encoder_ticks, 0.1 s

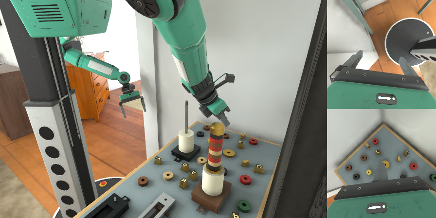R joints 75 29 -123 97 21 -43 -91, 598 -103 918, 54 21 -81, 38 -92 1, 0. L joints -49 4 8 113 34 -51 97, 165 264 777, 29 -28 -92, -88 -46 -14, 110. Torso joints 861. Base. Camera 451 -747 1254, -11 91 -40, 99 10 -3
2901,2379,646,3151,2286,1564,1017,0,1488,2098,2140,3332,2430,1466,3150,110,861,0,0,2048

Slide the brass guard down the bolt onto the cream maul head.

2880,2368,647,3117,2274,1581,1020,40,1488,2097,2140,3331,2430,1466,3150,110,861,0,0,2048
